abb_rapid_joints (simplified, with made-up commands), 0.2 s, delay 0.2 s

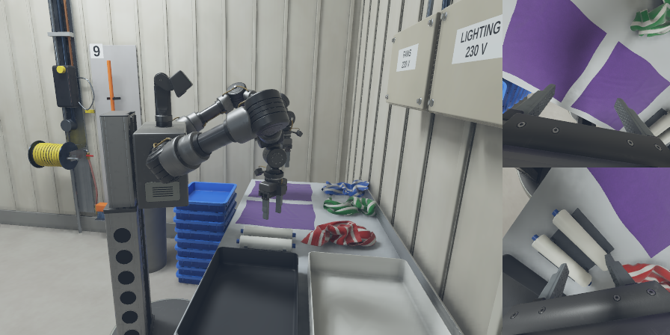R joints 126 35 -123 128 -64 16 49, 426 -247 112, -1 0 -100, 77 64 0, 67. L joints 123 12 -120 80 -74 36 154, 585 158 199, 0 0 -100, 0 -100 0, 110. Torso joints 623. Base. Camera 137 -1286 558, 19 95 -25, 98 -19 1
T_ROB_R: MoveAbsJ [125.7,34.8,-122.8,128.5,-63.7,16.3,49.4], v10, fine, tool0;
T_ROB_R: g_MoveTo 67.5;
T_ROB_L: MoveAbsJ [123.4,12.2,-119.7,80.3,-74.5,35.7,154.4], v10, fine, tool0;
T_ROB_L: g_MoveTo 110.0;
Set_torso [623.3];
Set_base [0.0,0.0,0.0];

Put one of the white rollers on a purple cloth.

T_ROB_R: MoveAbsJ [125.2,33.4,-123.7,129.4,-62.0,14.9,37.1], v30, fine, tool0;
T_ROB_L: MoveAbsJ [123.5,12.1,-119.7,80.2,-74.5,35.8,154.3], v10, fine, tool0;
